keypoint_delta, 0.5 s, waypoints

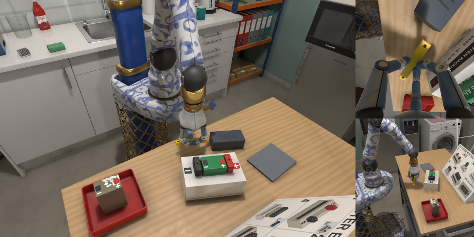R 48 560 520, 1 100 -3, 14 -3 -99, 11, tips 0 -20 146, 6 9 142, -6 9 142. Camera 623, 0 66 75, 100 0 0

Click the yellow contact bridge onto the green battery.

R522407446501499497497501519t500516492i492490493m508490493
